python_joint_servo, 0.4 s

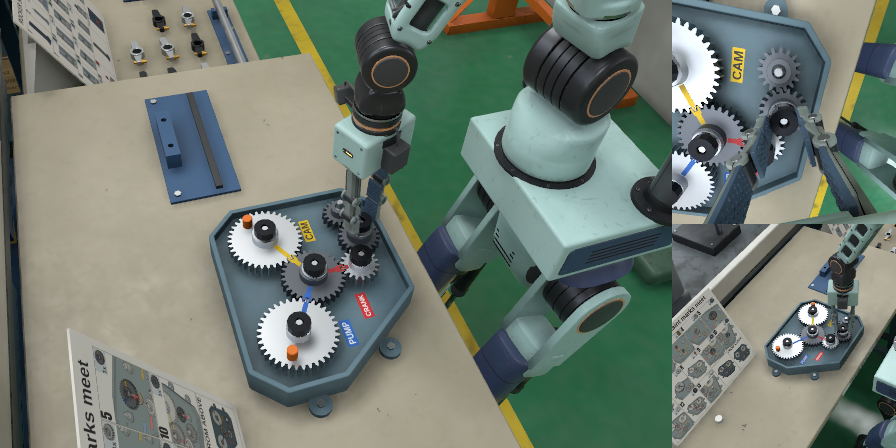R joints -12 9 -20 145 6 26 -127, 299 -32 101, 0 0 -100, -91 -41 1, 31. Torso joints 405. Base. Camera 605 551 828, -27 -60 -75, -94 34 7
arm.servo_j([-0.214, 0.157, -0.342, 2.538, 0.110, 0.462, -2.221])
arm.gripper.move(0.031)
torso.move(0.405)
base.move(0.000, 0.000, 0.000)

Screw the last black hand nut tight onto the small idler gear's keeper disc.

arm.gripper.move(0.046)
